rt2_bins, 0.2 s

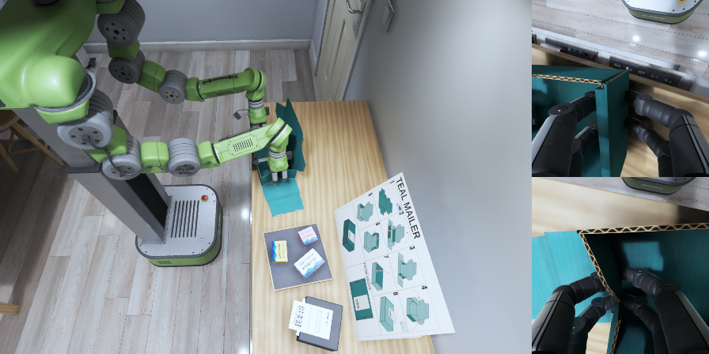R 552 -101 866, 2 -6 -100, -20 98 -6, 0, tips 18 -9 146, 18 3 145, -18 5 145, -18 -8 146. L 489 83 874, 6 -31 -95, -19 93 -32, 5, tips 19 10 144, 18 -10 143, -18 -9 143, -18 12 144. Base. Camera 495 -696 1867, 1 51 -86, 100 -3 -1

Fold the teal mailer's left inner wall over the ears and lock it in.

0 128 128 128 128 128 128 255 128 128 128 128 128 128 128 128 128 128 128 128 125 127 125 150 131 130 255 128 128 128 128 129 127 128 129 127 128 127 127 128 128 128
